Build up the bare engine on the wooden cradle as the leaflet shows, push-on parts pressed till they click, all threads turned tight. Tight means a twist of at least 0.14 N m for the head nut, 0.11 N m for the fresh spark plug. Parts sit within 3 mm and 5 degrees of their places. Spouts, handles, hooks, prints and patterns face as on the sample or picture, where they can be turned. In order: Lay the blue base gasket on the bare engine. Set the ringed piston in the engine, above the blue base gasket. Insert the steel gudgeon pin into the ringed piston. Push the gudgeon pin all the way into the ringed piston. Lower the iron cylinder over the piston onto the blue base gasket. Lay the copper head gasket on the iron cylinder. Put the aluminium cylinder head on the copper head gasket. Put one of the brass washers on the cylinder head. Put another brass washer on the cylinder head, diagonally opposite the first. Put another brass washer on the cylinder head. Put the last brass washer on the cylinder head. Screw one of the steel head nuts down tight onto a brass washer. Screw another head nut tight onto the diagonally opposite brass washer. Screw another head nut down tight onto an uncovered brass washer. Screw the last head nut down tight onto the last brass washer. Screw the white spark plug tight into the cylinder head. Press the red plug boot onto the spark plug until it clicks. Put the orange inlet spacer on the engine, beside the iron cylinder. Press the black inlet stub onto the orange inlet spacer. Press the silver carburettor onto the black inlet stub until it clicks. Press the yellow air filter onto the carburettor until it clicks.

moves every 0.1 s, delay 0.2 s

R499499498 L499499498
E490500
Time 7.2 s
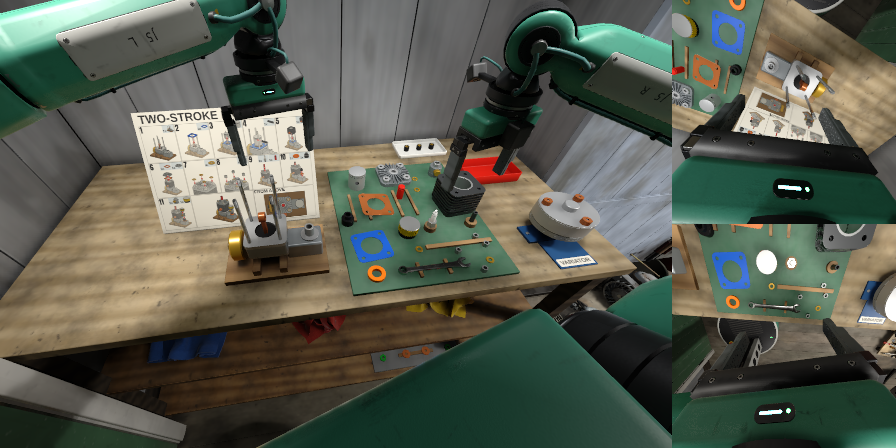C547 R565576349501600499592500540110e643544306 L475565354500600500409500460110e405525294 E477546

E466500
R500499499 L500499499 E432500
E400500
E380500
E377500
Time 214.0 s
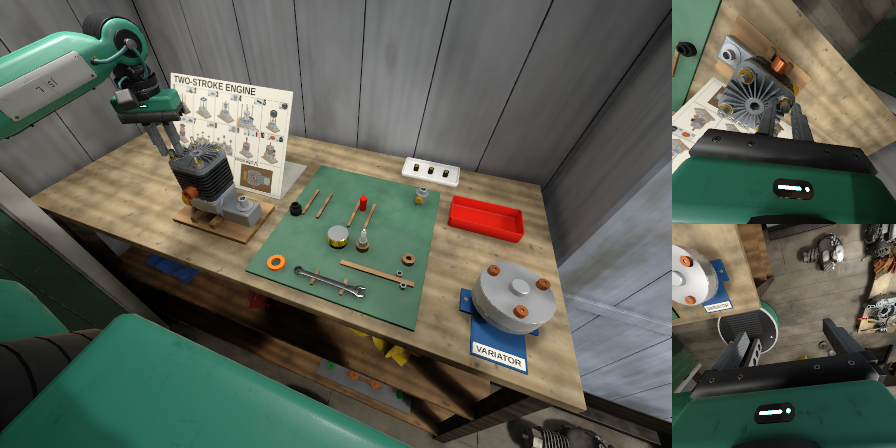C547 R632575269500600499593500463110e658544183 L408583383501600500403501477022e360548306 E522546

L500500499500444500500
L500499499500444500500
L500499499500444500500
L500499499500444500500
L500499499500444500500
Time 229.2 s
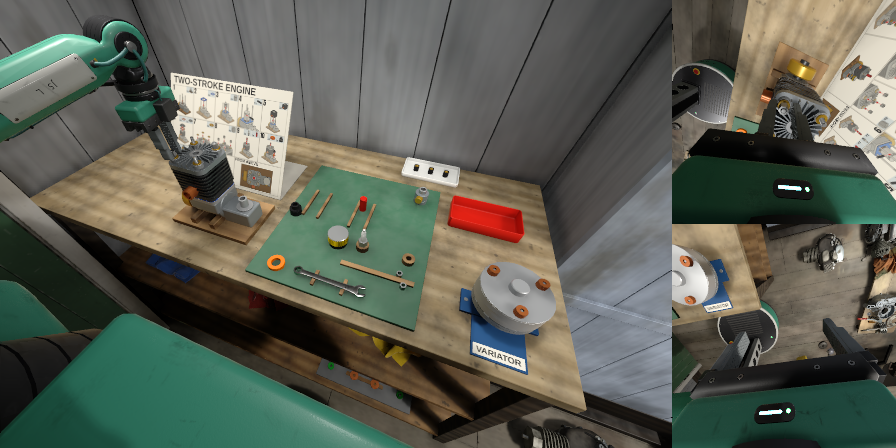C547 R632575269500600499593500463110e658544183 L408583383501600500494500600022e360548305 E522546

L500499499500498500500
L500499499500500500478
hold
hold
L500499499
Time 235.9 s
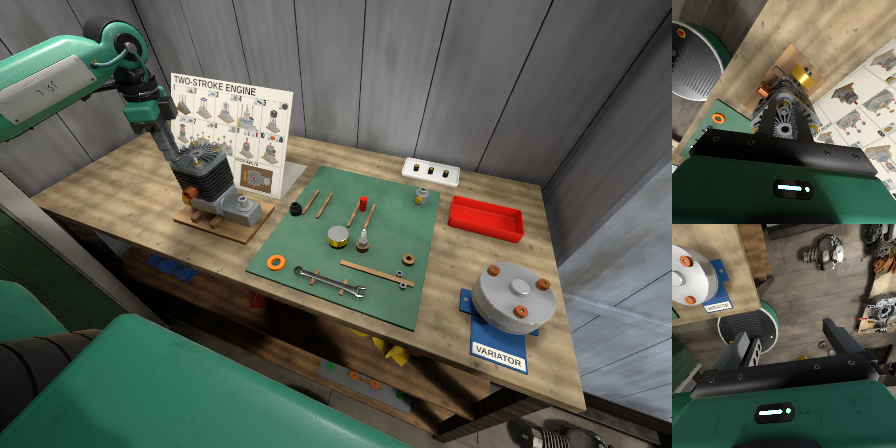C547 R632575269500600499593500463110e658544183 L408584383501600500474500597022e360549306 E522546

hold
hold
hold
hold
hold
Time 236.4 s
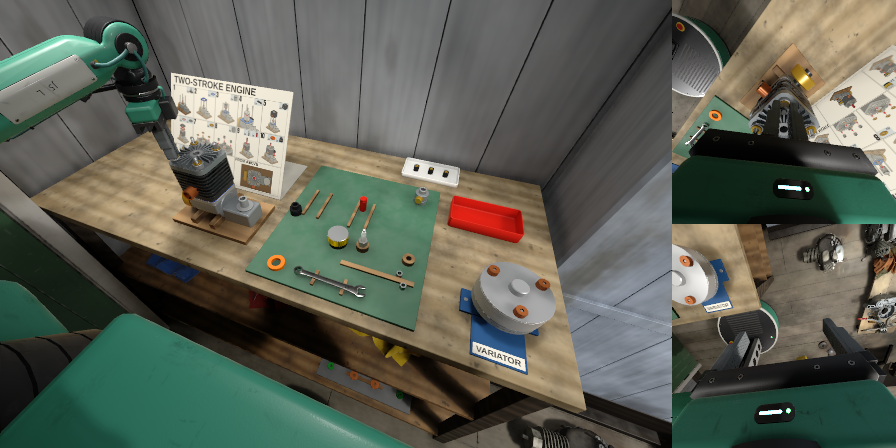C547 R632575269500600499593500463110e658544183 L408584383501600500474500597012e360549306 E522546

L500499499500522500500e501495500
L500499499500544500500
L500499499500555500500
L500499499500556500500
L500499499500556500500
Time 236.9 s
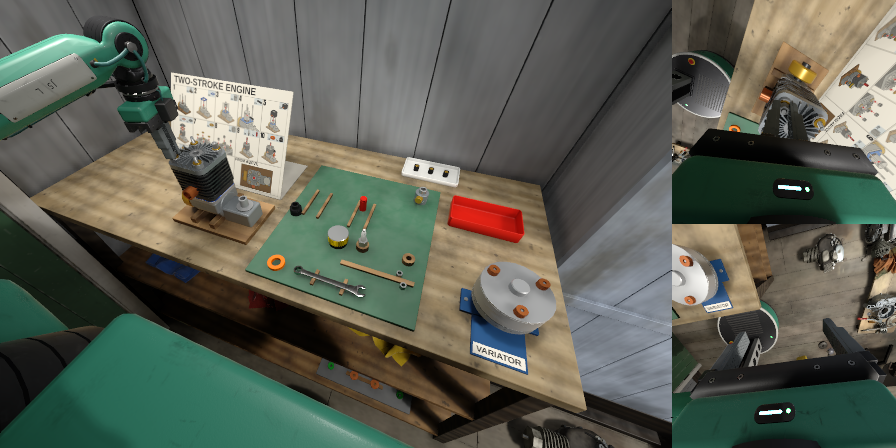C547 R632575269500600499593500463110e658544183 L408584383501600500523500597012e360548306 E522546

L500499499500556500500
L500499499500555500500
L500499500500555500500
L500499500500556500500e501497501
L500499500500556500500
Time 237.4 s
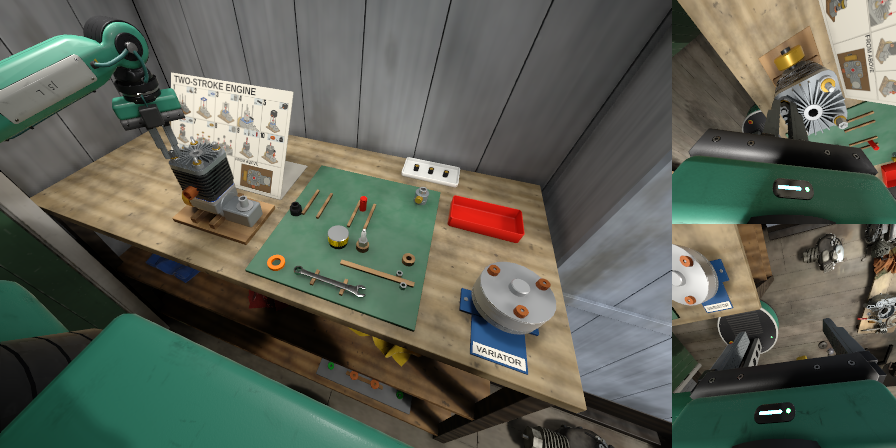C547 R632575269500600499593500463110e658544184 L408584383500600500594500533012e360549306 E522546

L500499500500556500500
L500499500500556500500
L500499500500556500500
L500499500500555500500
L500499500500555500500e501496500
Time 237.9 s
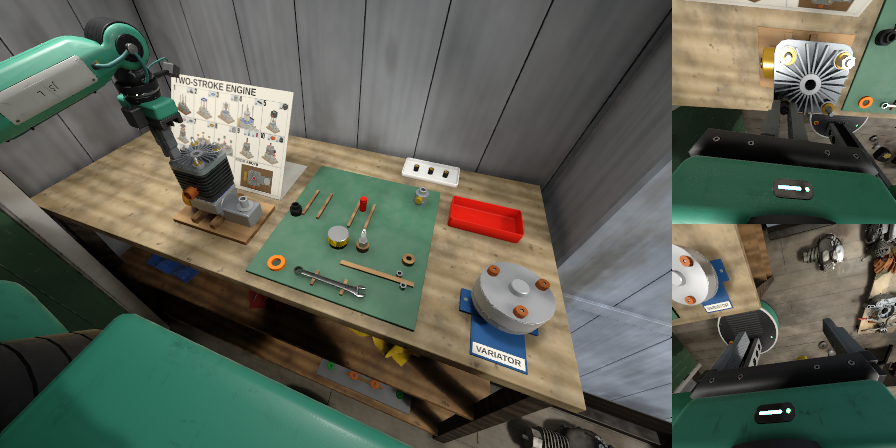C547 R632576269500600499593500463110e658544184 L408584383500600500579500438012e360549306 E522546

L501499499500556500500
L501499499500556500500
L501499499500556500500
L501499499500556500500
L501499499500556500500
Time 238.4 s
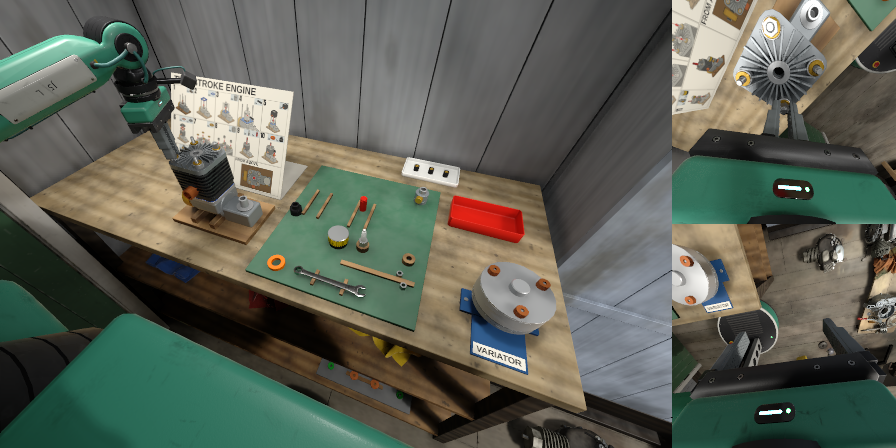C547 R632575269500600499593500463110e658544183 L408584383501600501491501400012e360548305 E522546

L501499499500555500500
L501499499500554500500
L501499499500546500500e501495500
L501499499500536500500
L500499499500530500500
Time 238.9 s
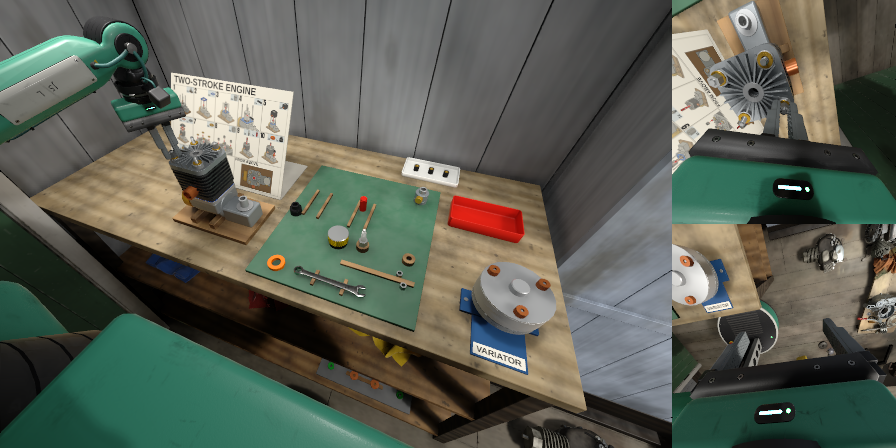C547 R632575269500600499593500463110e658544183 L408584383501600500418501443012e360549306 E522546

L500499499500530500500
L500499499500530500500
L500499499500528500500
L500499499500518500500
L500499499500508500500
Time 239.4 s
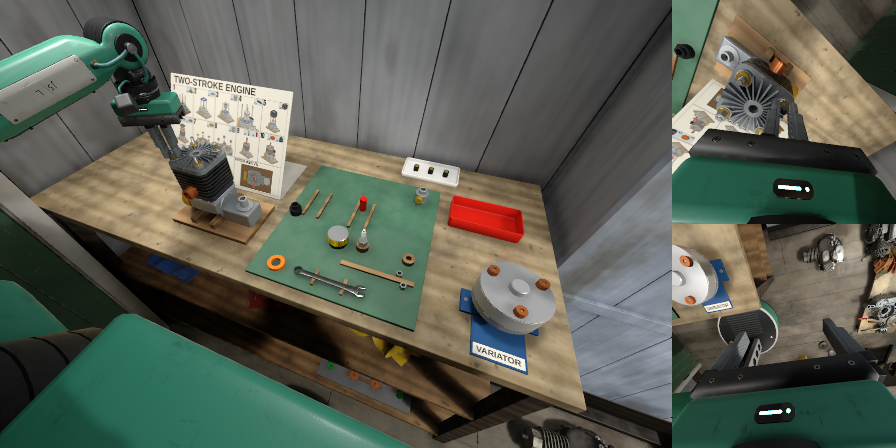C547 R632575269500600499593500463110e658544183 L408584383501600500400501493012e359548305 E522546

hold
hold
L500499499500502500510
hold
L500499499500501500500
hold
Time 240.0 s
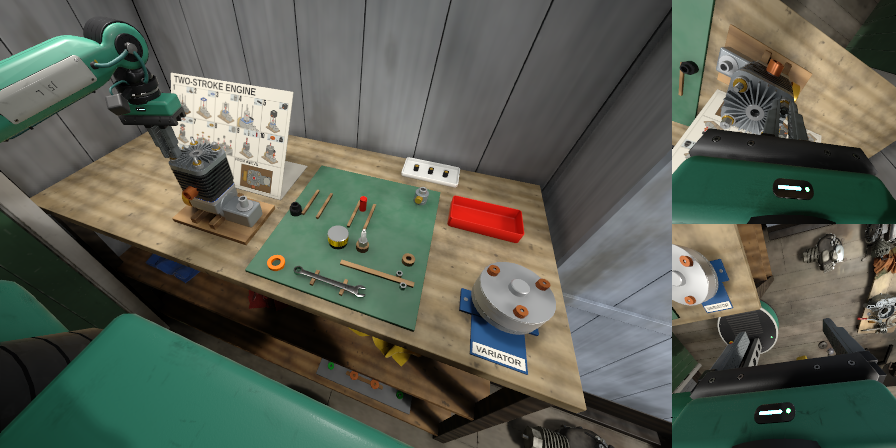C547 R632575269500600499593500463110e658544183 L408584383501600500400501504022e360548306 E522546

L500499499500496500500
L500499499500477500500
L500499499500456500500
L500499498500445500500
L500499498500442500500
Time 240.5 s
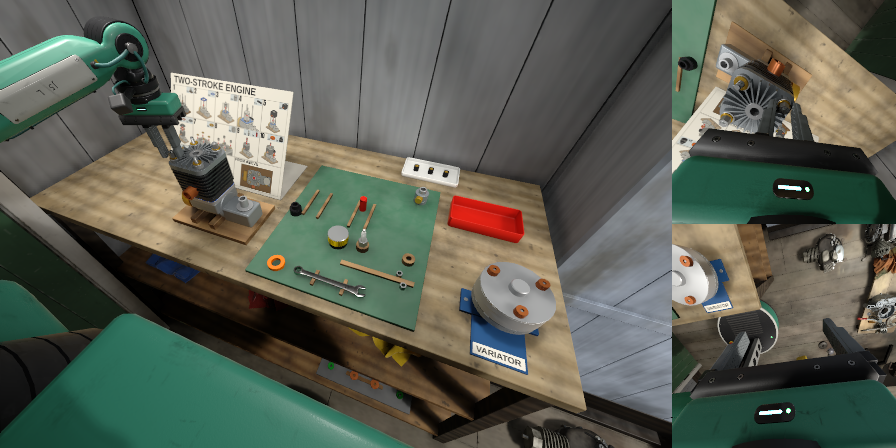C547 R632575269500600499593500463110e658544183 L408584383501600500401501483022e360548306 E522546

L500499499500442500500
L500499499500442500500e501498501
L500499499500442500500
L500499499501445500500
L500500499500465500500
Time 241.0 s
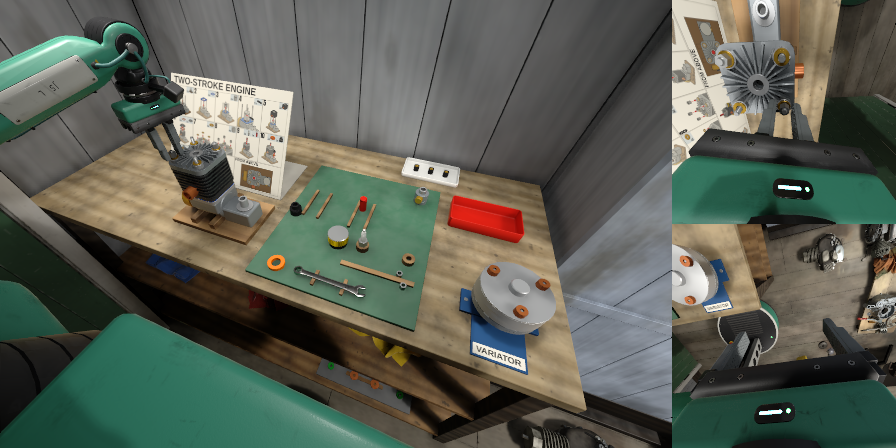C547 R632575269500600499593500463110e658544183 L408584383501600500464500407022e360548306 E522546

L500499499500486500500
hold
hold
L499490498
L502481497500500500500
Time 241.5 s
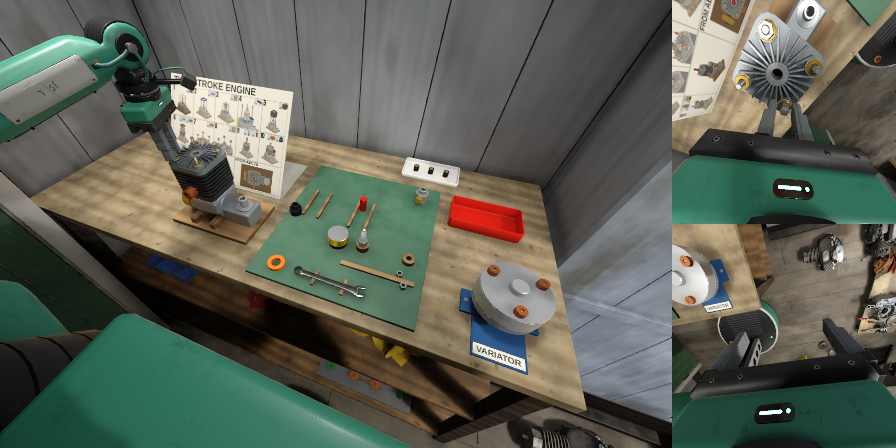C547 R632575269500600499593500463110e658544183 L408584383501600500505500400022e360549306 E522546

L513476493500496500500e505489506
L527476487500492500500e506486507
L540484481500490500500
L549495478500489500500
L552503477500489500500
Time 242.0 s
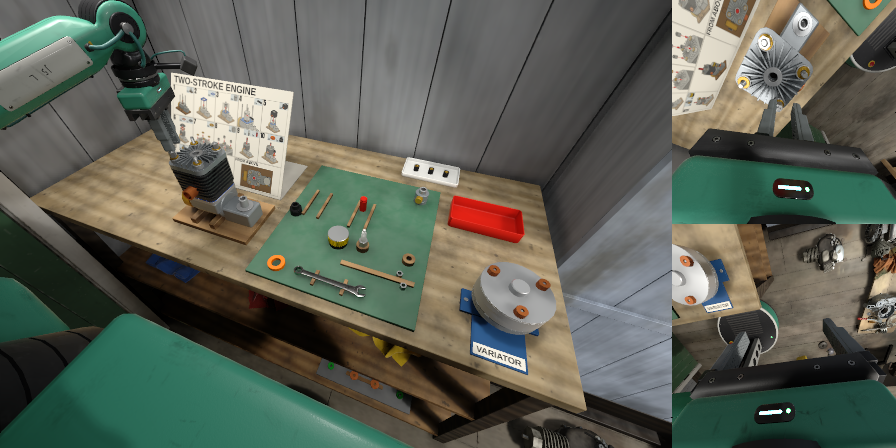C547 R632575269500600499593500463110e658544183 L415575379501600500513500401022e362544308 E522546

L552507477500489500500
L552510477500489500500
L551512477500489500500e517485518
L551513477500489499500e519485519
L550513477500488499500e522485521
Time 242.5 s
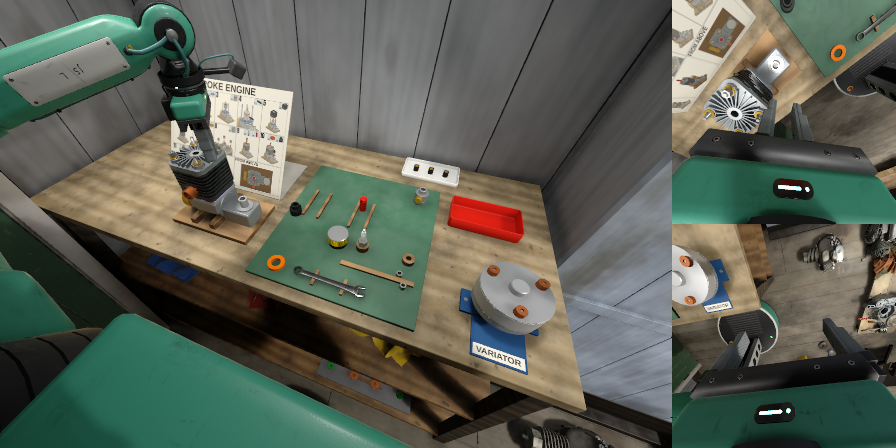C547 R632575269500600499593500463110e658544183 L442578368500600500532500405022e369539317 E522546

L550515477500488499500e526485523
L550516478500489499500
L550517478500489499500
L550517478500489500500
L549518479500488500500e541489527
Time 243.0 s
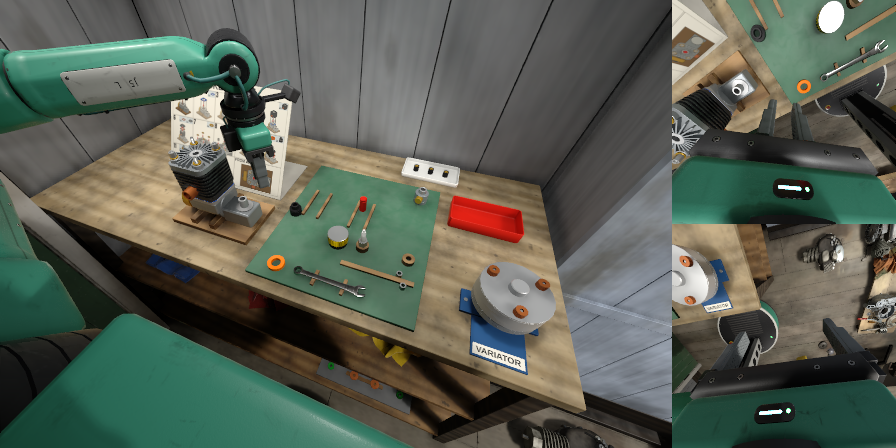C547 R632576269500600499593500463110e658544183 L468586357500600500551500414022e382531329 E522546

L549519479500488499500e544488525
L548519478500489499500e547491524
L548519478500489499500e549494523
L548521479500489499500e552496521
L548522480500488499500
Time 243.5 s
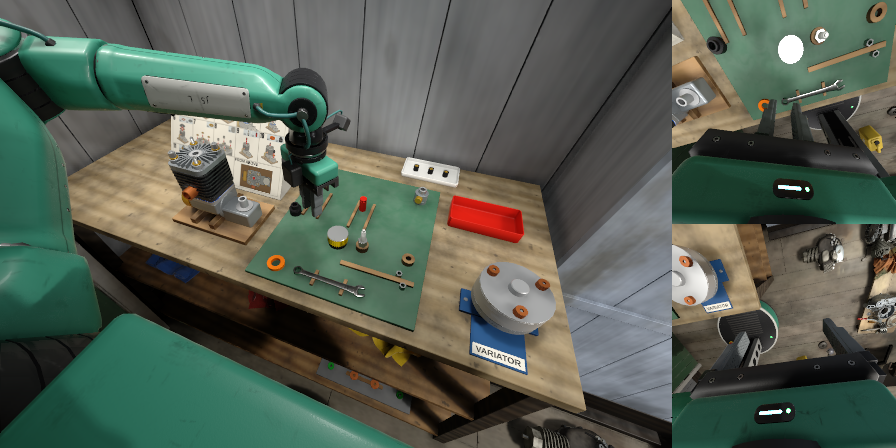C547 R632576269500600499593500463110e657544183 L494596346500600500567500426022e405526342 E522546

L547523480500488499500
L546523479500489499500
L545524479500489500500
L545525480500489500500e558507508
L542527482501489499500e554509505
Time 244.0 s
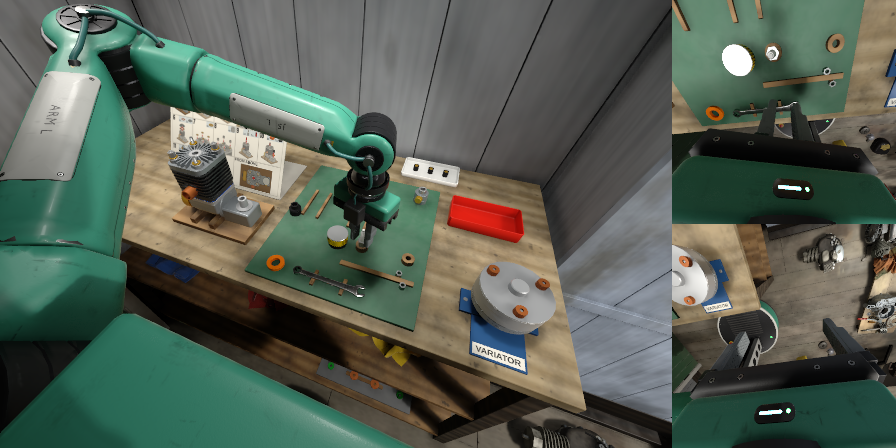C547 R632575269500600499593500463110e657544183 L519608336500600500581500441022e434527350 E522546

L536528484501490499500e547513503
L525525488500492499500e534515502
L515520493500494499500e522512501
L506511498
hold
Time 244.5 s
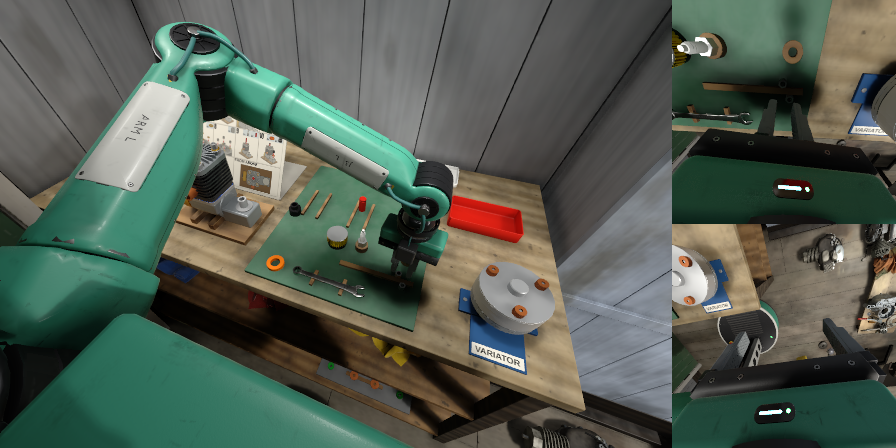C547 R631576269500600499593500463110e657544183 L537621329500600500590500455022e454532352 E522546

hold
hold
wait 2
L497499500
hold
hold
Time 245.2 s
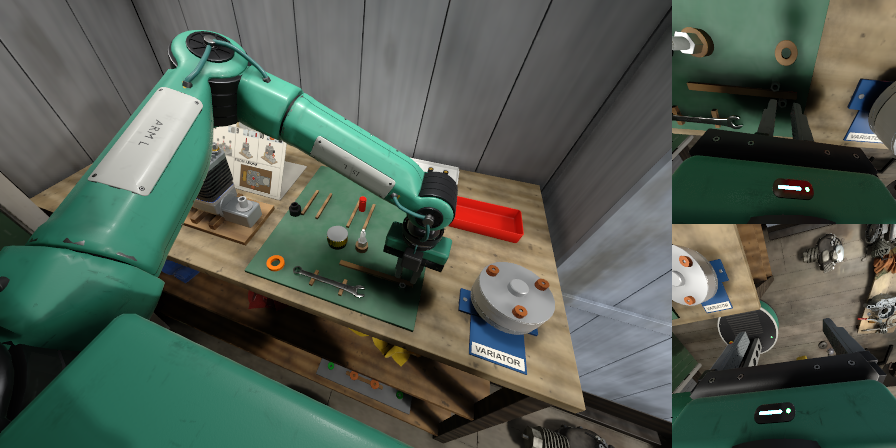C547 R631576269500600499593500463110e657544183 L539624328500600500591500458022e456533352 E522546

hold
L498501498500503500500
L498503497500507500500
L497505496500510500500
L497506496500511500500
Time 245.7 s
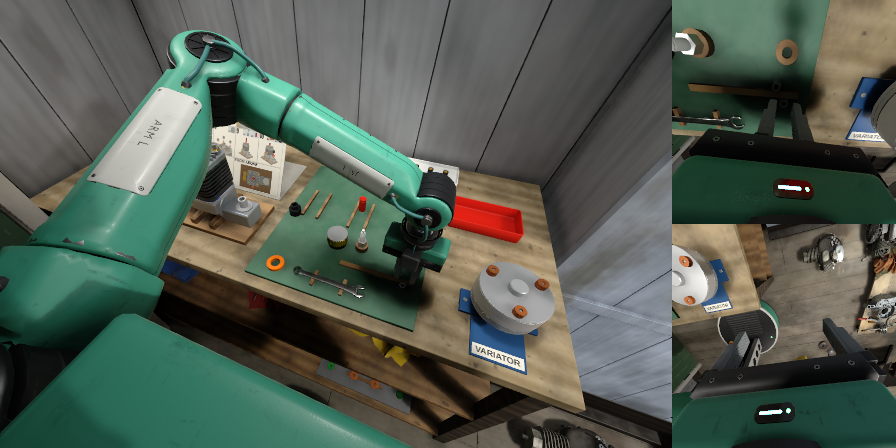C547 R631576269500600499593500463110e657544183 L538624328500600500589500455022e456533352 E522546

L498507497500508499500
L499509498
L499509499500500500500
L499508500
L499504500
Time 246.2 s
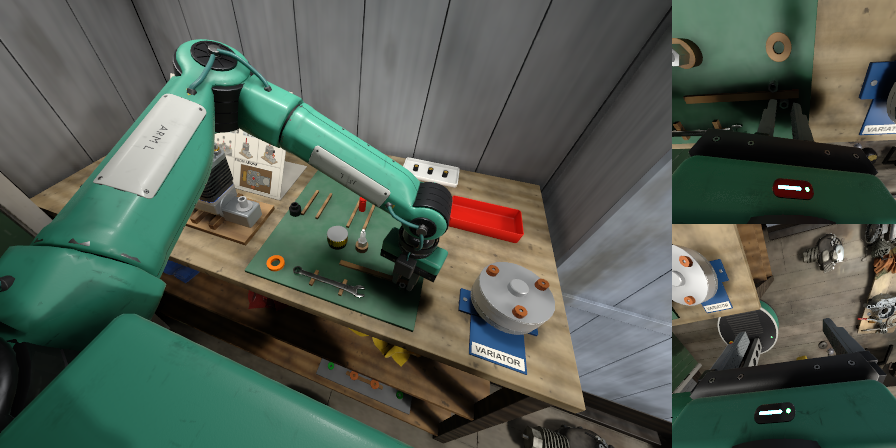C547 R631576269500600499593500463110e657544183 L538629327501600500583499444022e457537352 E522546

hold
hold
L499499499500500500478
hold
hold
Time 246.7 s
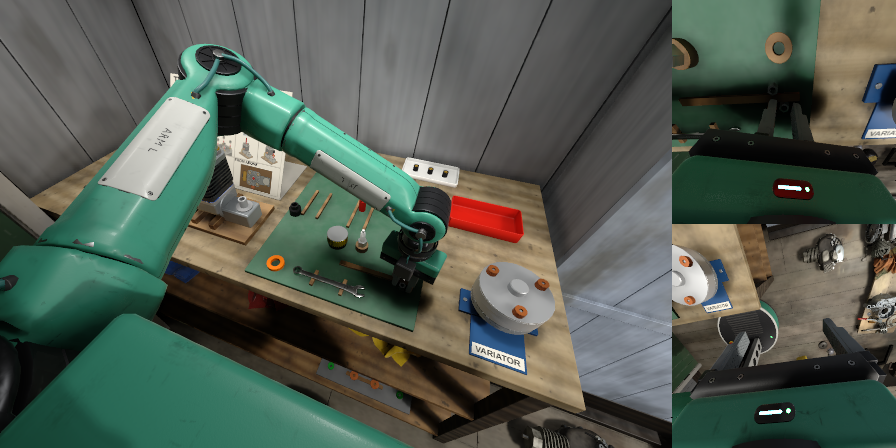C547 R631576269500600499593500463110e657544183 L538630327500600500583500445012e457538353 E522546

hold
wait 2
L498489500
L497477500500499500500
L488468505500493500500
L477466512500486500500
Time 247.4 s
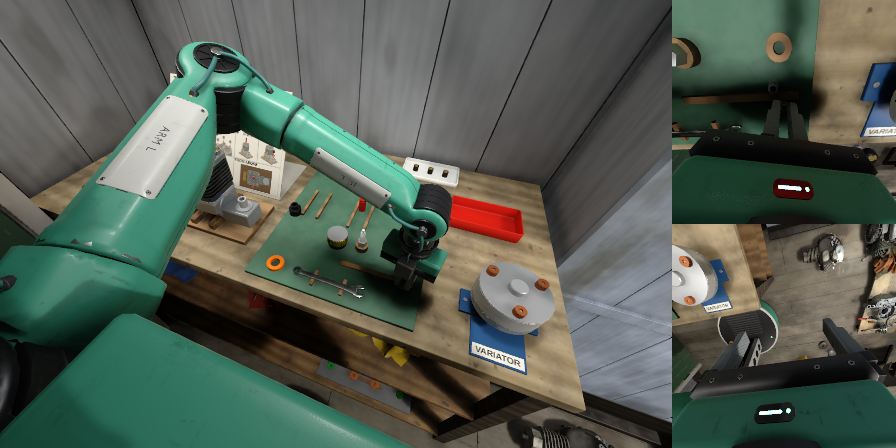C547 R631576269500600499593500463110e657544183 L538626327500600500584500445012e455535352 E522546

L466468518500483500500e458480496
L461471521500482500500e454481494
L459474522500481500500
L458475522500480500500
L457477523500481500500
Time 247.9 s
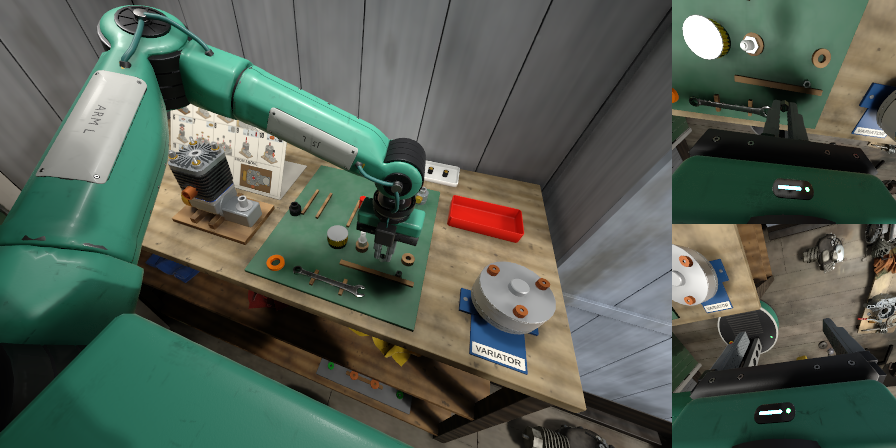C547 R631575269500600499593500463110e657544183 L524611335501600500595499468012e439527350 E522546

L457478523500481500500
L456479523500481501500
L456479524500481501500e457496483
L456479524500481500500e458497481
L456480524500481500500e460500481
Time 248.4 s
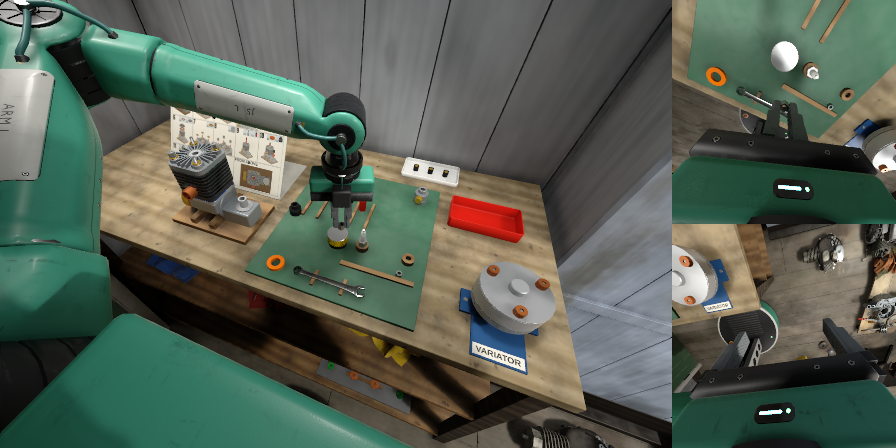C547 R632575269500600499593500463110e657544183 L500599348501600500600499506012e409523342 E522546

L456481524500481501500e462502481
L456482524500481501500
L456482524500481501500
L456482524500481500500
L455482524500481500500
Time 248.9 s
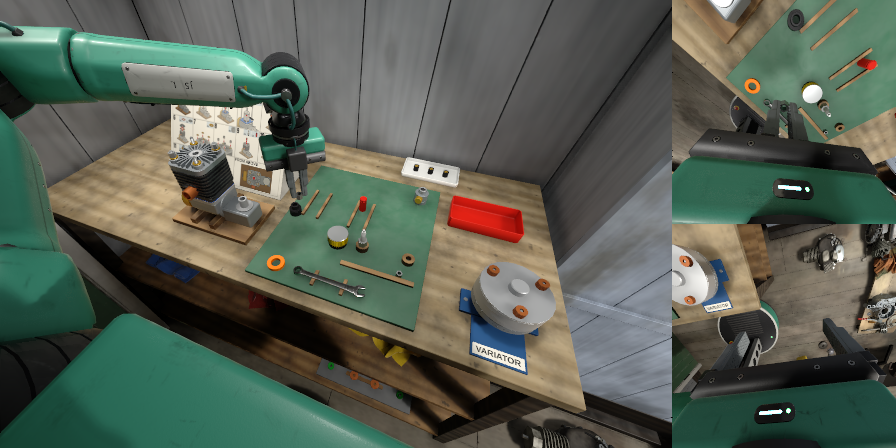C547 R632576269500600499593500463110e658544183 L477589361501600500592499539012e389525331 E522546

L455483524500481501500e477506483
L455484525500481501500e481504484
L456484524500481501500
L456485524501481500500
L455485525501481500500
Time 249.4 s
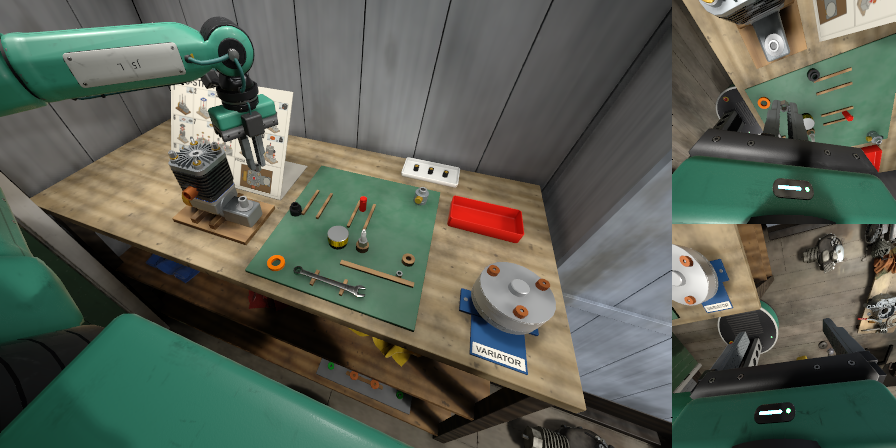C547 R632575269500600499593500463110e658544183 L456582372501600499575500566012e378528324 E522546

L454486525500481500500
L455487525500481501500e492502492
L455488525500481501500e495500494
L455490524500481501500e496501496
L457493523500482501500e497503497
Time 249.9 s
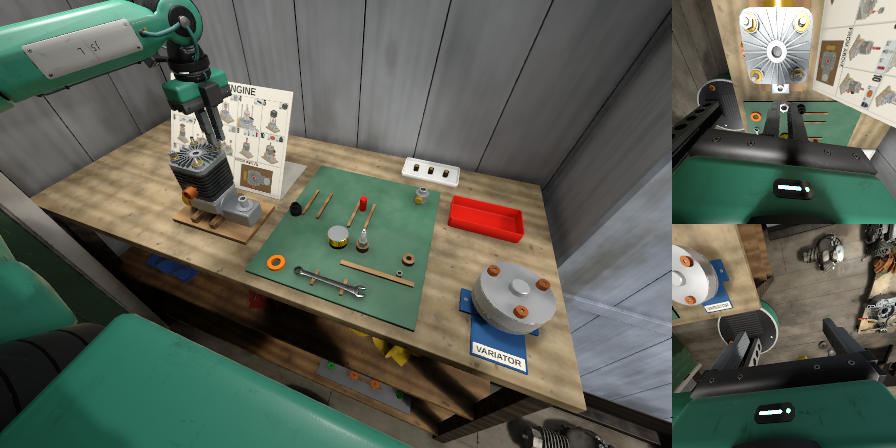C547 R632575269500600499593500463110e658544183 L431574387502600500546500589012e370532317 E522546

L461497522501483501500e499502499
L470504516501487500500e500502501
L481507510501491500500
L491506504500495500500
hold
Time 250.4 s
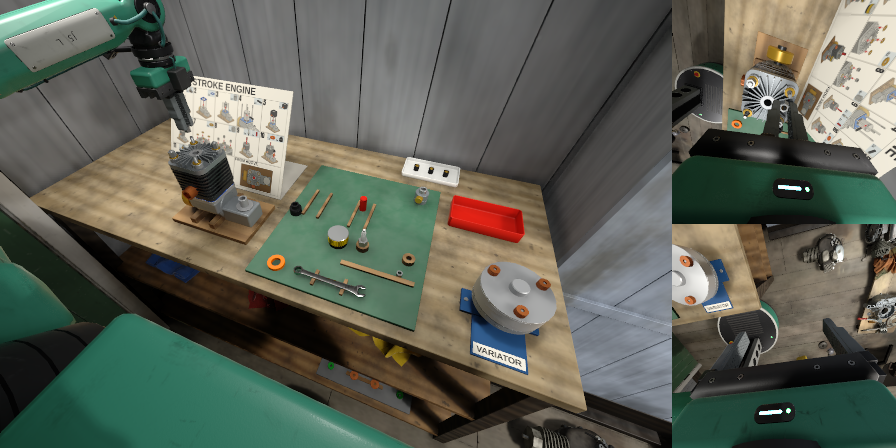C547 R632575269500600499593500463110e658544183 L413574396502600500521500598012e369534315 E522546

hold
hold
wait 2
L501499498
L502499498
hold
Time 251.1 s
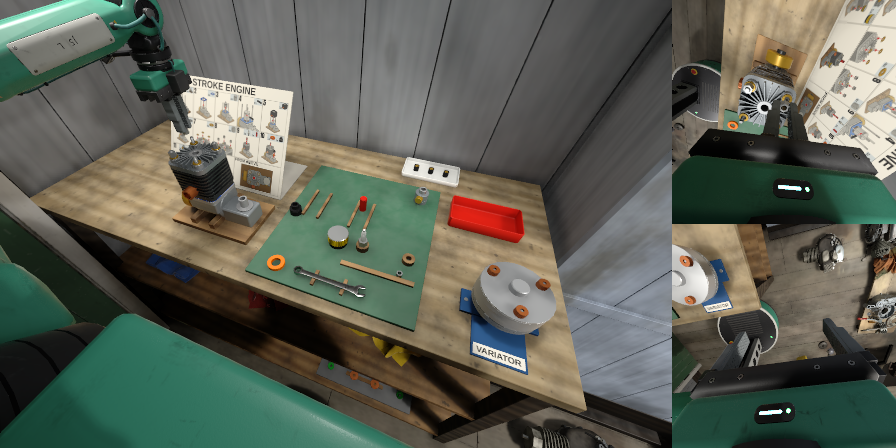C547 R632575269500600499593500463110e658544183 L412575397502600500519500598012e369534315 E522546

hold
hold
L500500500
L500502501
L501503502501500501500
L501503502
